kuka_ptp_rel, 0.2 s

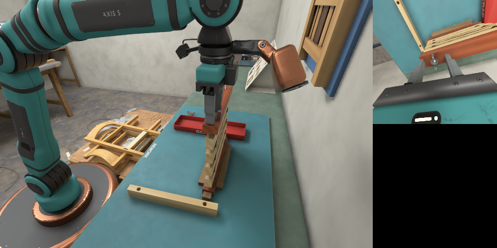R joints -6 15 71 0 93 8, 802 76 1054, 0 1 -100, 5 100 1, 51. Camera 889 -302 1270, -33 78 -54, 93 36 -4

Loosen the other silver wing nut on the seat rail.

PTP_REL {A1 0.05, A2 0.00, A3 -0.06, A4 0.11, A5 0.03, A6 23.66}
